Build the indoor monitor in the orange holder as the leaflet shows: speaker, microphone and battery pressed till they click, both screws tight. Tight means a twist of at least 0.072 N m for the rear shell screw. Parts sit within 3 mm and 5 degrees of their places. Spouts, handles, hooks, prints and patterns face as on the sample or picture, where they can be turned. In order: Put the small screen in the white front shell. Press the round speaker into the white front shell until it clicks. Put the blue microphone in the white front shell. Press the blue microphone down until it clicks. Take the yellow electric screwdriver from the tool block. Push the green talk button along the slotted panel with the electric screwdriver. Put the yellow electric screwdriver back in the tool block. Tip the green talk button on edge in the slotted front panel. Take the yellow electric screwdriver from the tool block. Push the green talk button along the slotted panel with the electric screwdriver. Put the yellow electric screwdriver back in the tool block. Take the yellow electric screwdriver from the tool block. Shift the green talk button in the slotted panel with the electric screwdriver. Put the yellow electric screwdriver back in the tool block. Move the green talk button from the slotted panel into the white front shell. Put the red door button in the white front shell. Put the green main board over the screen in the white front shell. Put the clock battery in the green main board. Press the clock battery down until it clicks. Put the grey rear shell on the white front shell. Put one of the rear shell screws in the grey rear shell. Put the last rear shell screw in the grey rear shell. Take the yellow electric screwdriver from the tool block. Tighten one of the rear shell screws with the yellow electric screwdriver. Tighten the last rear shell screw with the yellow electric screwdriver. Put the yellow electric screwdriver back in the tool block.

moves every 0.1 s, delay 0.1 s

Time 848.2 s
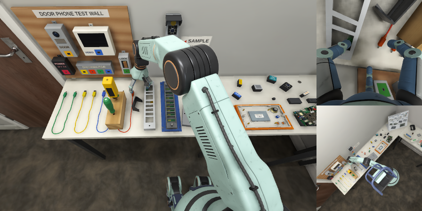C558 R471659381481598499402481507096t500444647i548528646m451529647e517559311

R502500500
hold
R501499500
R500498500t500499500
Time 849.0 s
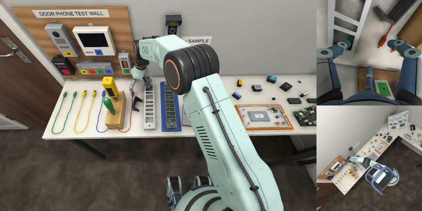C558 R471659381481598499402481507096t500444647i548528646m451529647e517559311

R499501500
R500501500t500501500
R501501500
R502501500
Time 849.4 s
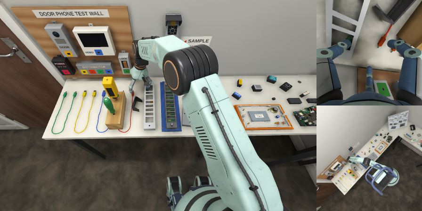C558 R470659381481598499402481507096t500444646i548528646m451529647e517559311

R503501500
R504501500
R504501500t500499500
hold
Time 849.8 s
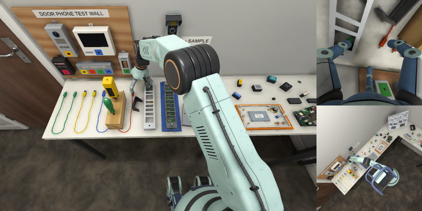C558 R472659381481598499402481507095t500445646i548528646m451529647e518558311

hold
Rt500499501
hold
hold
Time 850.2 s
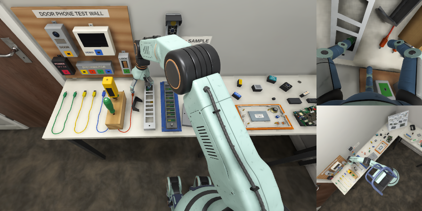C558 R472659381481598499402481507096t500444647i548528646m451529647e518558311

hold
hold
Rt500499500
hold
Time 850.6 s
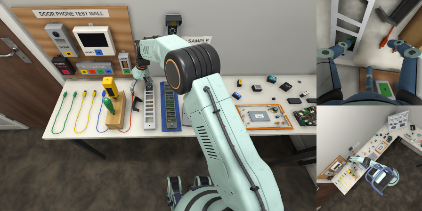C558 R472659381481598499402481507096t500444647i548528646m451529647e518558311

Rt500499499
hold
hold
hold
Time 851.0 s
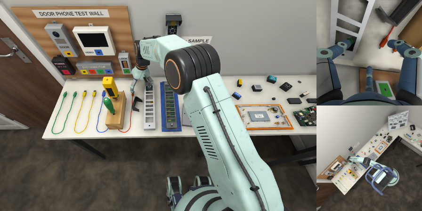C558 R472659381481598499402481507096t500443646i548528646m451529647e518558311

hold
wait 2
Rt500500501
hold
Rt500501500
